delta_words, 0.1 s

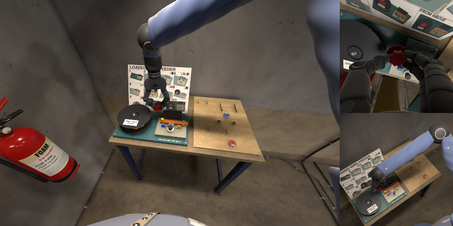R -73 475 545, 0 100 0, 99 0 13, 32, tips 0 -27 176, 15 28 178, -15 26 178. Camera 613, 0 71 71, 100 0 0

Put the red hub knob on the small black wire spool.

R left 60 up 5 near 12 ccw 15 close 15t500515495i500488497m500490497
